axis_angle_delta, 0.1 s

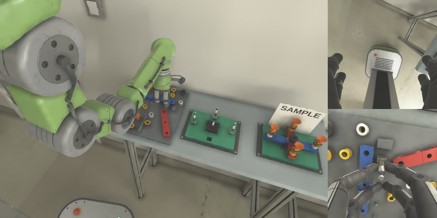R 494 -328 58, 0 0 -100, -100 2 0, 9, tips 18 -13 147, 18 11 147, -18 7 147, -18 -7 147. L 416 94 168, 0 0 -100, 17 -98 0, 126, tips 18 74 147, 18 -74 147, -18 -74 147, -18 74 147. Base. Camera -157 -431 721, 67 10 -74, 15 -99 0

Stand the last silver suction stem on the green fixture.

right position: 0.0 0.0 0.0; gripper: 0.0; thumb: 0.0 1.6 -0.7; index: 0.0 -2.1 -1.0; middle: 0.0 -1.8 -1.0; ring: 0.0 1.7 -1.0
left position: 0.0 0.0 0.0
